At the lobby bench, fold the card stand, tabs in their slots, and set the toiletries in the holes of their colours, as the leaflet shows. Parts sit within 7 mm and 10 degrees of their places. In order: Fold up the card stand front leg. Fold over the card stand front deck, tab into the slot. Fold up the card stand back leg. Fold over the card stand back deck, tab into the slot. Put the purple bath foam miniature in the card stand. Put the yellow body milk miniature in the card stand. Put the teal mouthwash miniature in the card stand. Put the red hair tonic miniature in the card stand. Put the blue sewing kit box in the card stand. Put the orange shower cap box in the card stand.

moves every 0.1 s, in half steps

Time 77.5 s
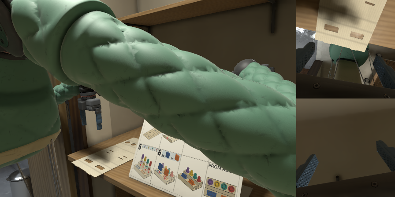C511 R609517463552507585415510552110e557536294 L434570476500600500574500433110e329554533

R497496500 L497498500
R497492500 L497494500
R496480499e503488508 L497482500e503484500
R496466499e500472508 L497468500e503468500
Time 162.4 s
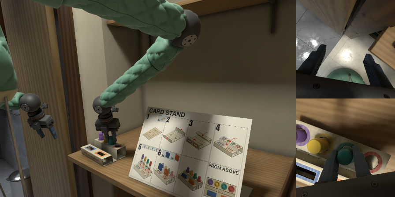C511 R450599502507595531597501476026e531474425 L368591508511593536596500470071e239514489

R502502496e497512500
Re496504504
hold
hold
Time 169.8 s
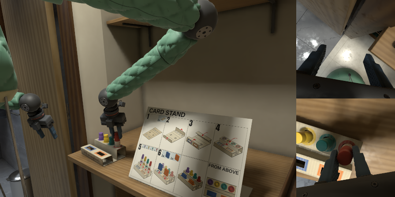C511 R459590493507596526596501471026e540470414 L368591508511593536596500470071e239514489

R499542496
R500530494
R502518496
hold
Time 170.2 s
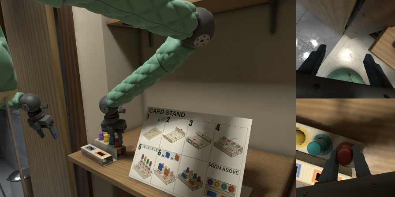C511 R459598493507596526596501471026e538476414 L368591508511593536596500470071e239514489

hold
R499496499
hold
R500498497
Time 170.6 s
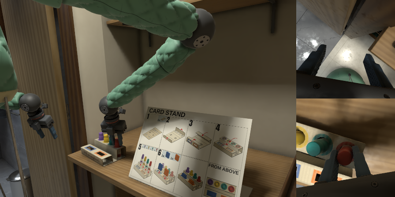C511 R459599493507596526596501471026e538476414 L368591508511593536596500470071e239514489

hold
hold
R500498497
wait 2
R501498499500500500513
hold
R500496497
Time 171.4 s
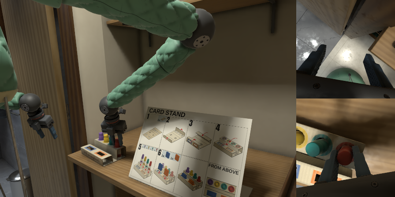C511 R459599493507596526596501471026e538476414 L368591508511593536596500470071e239514489

hold
hold
hold
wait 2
R500476494e501484504
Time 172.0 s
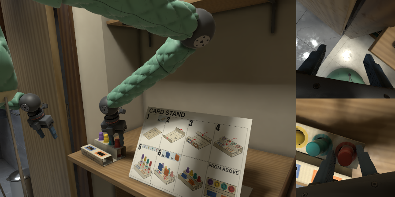C511 R459599492507596526596501471039e538476414 L368591508511593536596500470071e239514489

R499438490e510456502
R511418503e514438501
R535420533
R561442563500498500500
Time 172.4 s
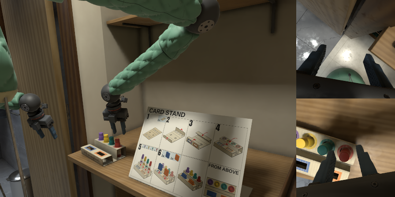C511 R463584497507596527596501471039e541465413 L368591508511593536596500470071e239514489

R584474583e500466508
R604504584501498499500e497484508
R614520577e497496506
R620526566503498497500e497510503
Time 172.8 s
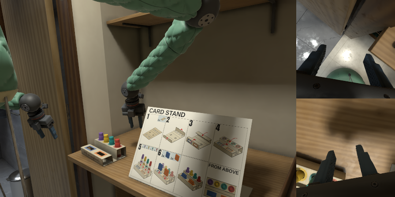C511 R485586514507596527596501472039e542461413 L368591508511593536596500470071e239514489

R628524559504496499500e497512503
R629520539
R630514517503498497500
R626508492503498497500e517512468
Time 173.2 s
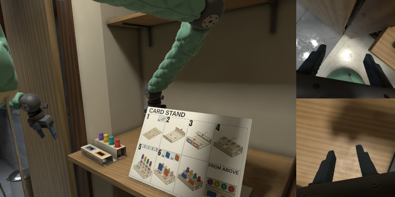C511 R509590522507596529597501474039e544462410 L368591508511593536596500470071e239514489

R621502472e522504458
R617494450501498499500e529496443
R599490430501498499500e534496428
R580490410501498499500e539518401
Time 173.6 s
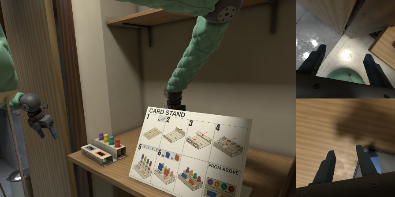C511 R535589510507595530597500476039e550461397 L368591508511593536596500470071e239513489

R562494396501498499500
R541504403
R524516429
R510518461
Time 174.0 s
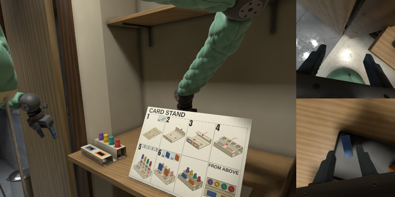C511 R543591493507595531597500477039e557463377 L368591508511593536596500471071e238513489

R502510485
hold
hold
hold
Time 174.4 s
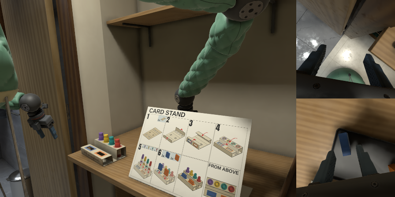C511 R543592493507595530597500477039e557463376 L368591508511593536596500470071e239513489

hold
hold
hold
hold
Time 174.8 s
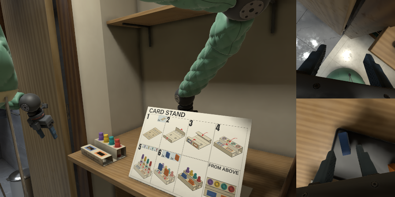C511 R544592492507595530597500477039e557463376 L368591508511593536596500470071e239513489

R500520506501500499497
R502542511501500499495e486532535
R501550513e483534543
R504540513
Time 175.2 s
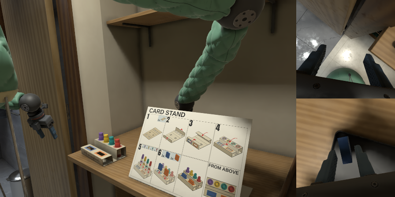C511 R544600495508595531597500477034e555468380 L368591508511593536596500470071e239513489

R501526507501500501500
R500514503501500501480
R501504499500500500500
R500498497
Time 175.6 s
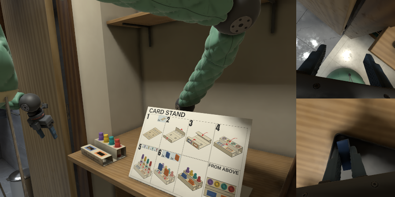C511 R544604496507595531597500477017e554470382 L368591508511593536596500470071e239513489

hold
R497490500
R488454511
R476416527501498499500e502460514
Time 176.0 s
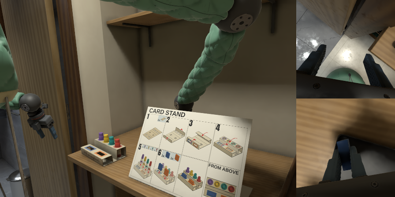C511 R543598498507595531597500477017e555469382 L368591508511593536596500471071e239513489

R457400553501492499500e496452534
R436408572501486499500e485460560
R421422589502482496500e474472578
R416436591503480494500e468480584
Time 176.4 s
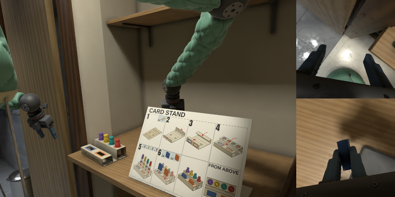C511 R529580515506594533599498487017e553459392 L368591508511593536596500471071e238513489

R407442585505476493500e466484581
R397446571506472495500e466484575
R382450546507470493500e469484564
R373456519507470493500e474486551
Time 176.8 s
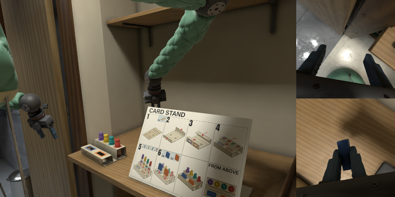C511 R506570528504593538599493507017e547454406 L368591508511593536596500470071e239513489

R370464489506468492500e480486537
R367474468506464492500e482490533
R366486452506464492500e486498524
R372496447505466493500e485510525
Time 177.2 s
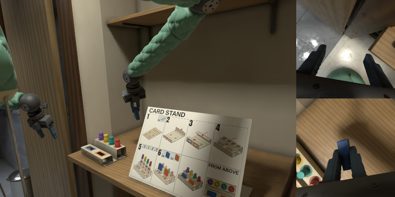C511 R478565522500591542594486531017e544451411 L368591508511593536596500470071e239513489

R371506442505464493500e480512532
R372514441505464493500e477522534
R374518442506468492500e473532539
R374526442506470495500e467540544
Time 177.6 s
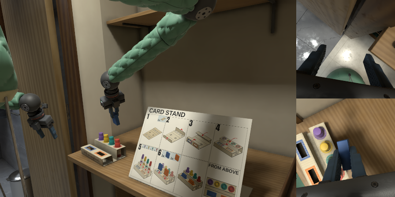C511 R451569510494589545583479552017e540455417 L368591508511593536596500471071e239514489

R375540444506472495500e460554548
R379550451503474494500e454566550
R393566457502480496500e448574550
R409576467503486497500e449582542
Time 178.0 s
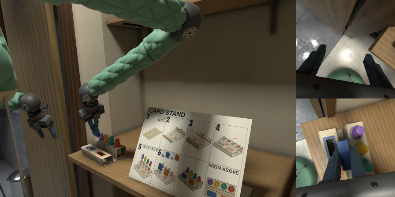C511 R427581501490589545571475565017e532468426 L368591508511593536596500470071e239514489

R436572478e458574528
R468554489
R489530494
hold
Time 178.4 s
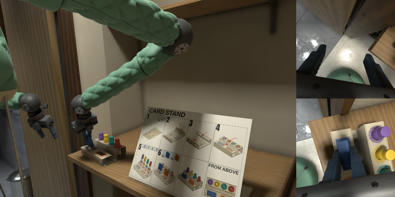C511 R420591499489588546570474566017e526480429 L368591508511593536596500470071e239514489

hold
hold
hold
hold
hold
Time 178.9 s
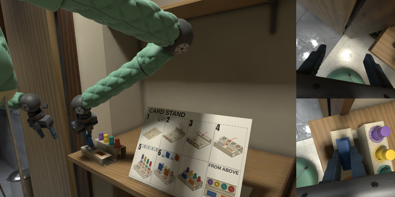C511 R420591499489588546570474566017e526480429 L368591508511593536596500470071e239514489

R500498497
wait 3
R500508497501498499500
R500516497503496500500
R500514494
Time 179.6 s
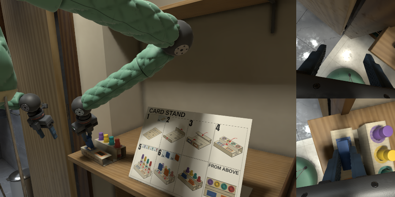C511 R420594499489588546570474567017e525482429 L368591508511593536596500470071e239514489

R500506492
R500500489
R500498489
R502500496493502504500
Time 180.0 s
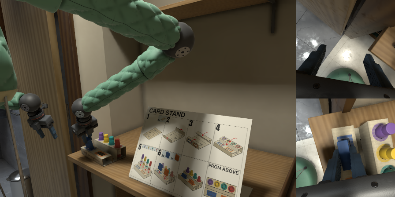C511 R420595498488588547569474567017e526483427 L368591508511593536596500470071e239514489

R503506503483502508500
R505514509474500513500e481454539
R507522510470500514500
R505526512474502513500
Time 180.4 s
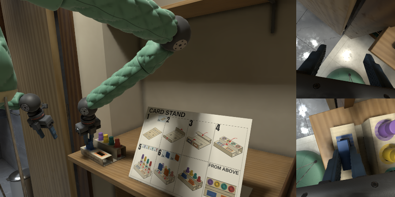C511 R421598499481593532571491569017e523476433 L368591508511593536596500471071e239514489

R504528507484502509500e484506515
R501524501493500504500e495534494
R502516496e499538487
R502506496500500500500
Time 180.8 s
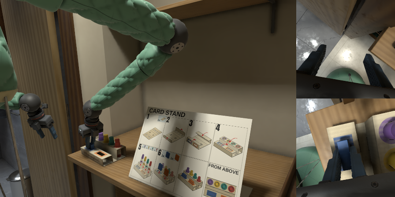C511 R422604501478594524572499570017e522480433 L368591508511593536596500470071e239514489

hold
hold
hold
R500498497500500500513
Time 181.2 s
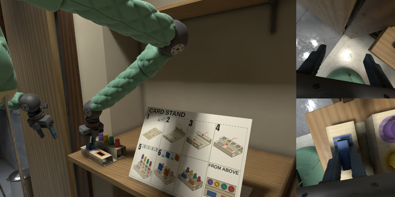C511 R422604501478595524572499569017e522480433 L368591508511593536596500470071e239514489

hold
hold
hold
R499496496
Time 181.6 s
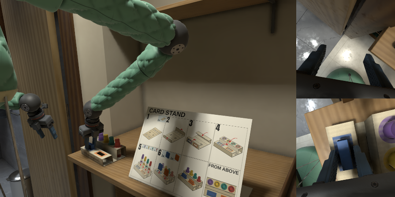C511 R422604501478595524572499569030e522480433 L368591508511593536596500470071e239514489

hold
R503472494
R507432490
R532402490500512500503e538438479
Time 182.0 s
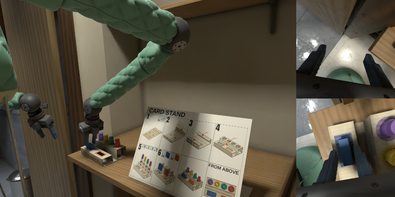C511 R423597500478594524572499569030e525476432 L368591508511593536596500470071e239514489

R571396494497532503500e554436456
R612404503496550504507e566442433
R633428511496558504500e561458427
R648448519494566503504e555474424
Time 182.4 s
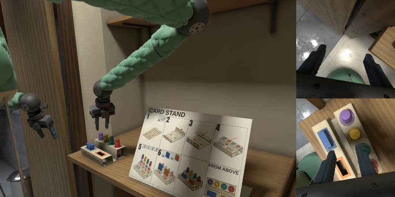C511 R443579501484595528590502543037e538464418 L368591508511593536596500470071e239514489

R652460523493568504500e545484431
R656464525493574504505e538488438
R650466525493574504500e529490449
R646464520494576503504e523488457
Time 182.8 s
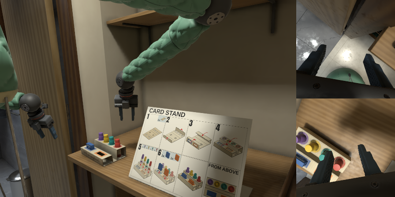C511 R475571507496596528599506492046e547460403 L368591508511593536596500471071e239514489

R637468513494574503500e518490464
R633468503494574503505e516496467
R633468491491574502500e517494462
R635472476493574504504e517492460
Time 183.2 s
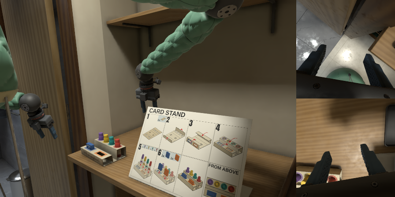C511 R504565508508597521580507441055e552457394 L368591508511593536596500470071e239513489

R636484462494574503500e517494457
R630498446494570503504e518504448
R620514430494566503500e516512447
R611528417494560503503e515520443
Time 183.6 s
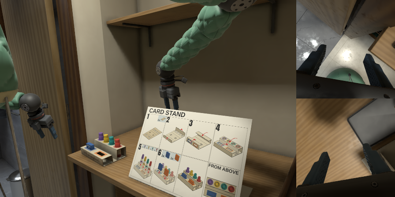C511 R528564500513598513546505411063e557457381 L368591508511593536596500470071e239513489

R603544408494556503500e514526438
R590554406496548501500e511530441
R585564403496542501500e508532444
R573570405496534501504e505534449
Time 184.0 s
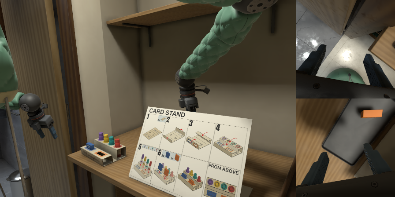C511 R551576479514599502505502400066e560462366 L368591508511593536596500470071e238513489

R570572408497530500500e502538455
R554570423497520500500e500534467
R539554445500510500500
R520534471
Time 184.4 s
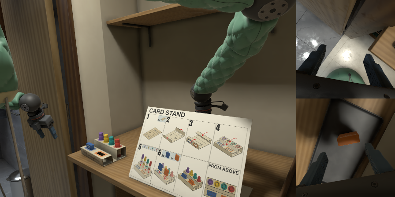C511 R563590463513599499489500401070e560468357 L368591508511593536596500471071e238513489

R508512488
hold
R499496499
hold
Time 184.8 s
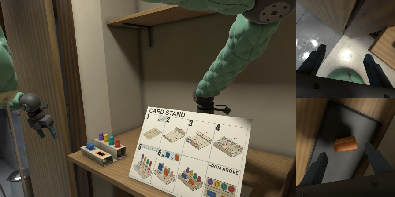C511 R564592462514599499489500401070e560468356 L368591508511593536596500470071e239513489

hold
R501520499500504500497
R503542500500506500496
R503550500
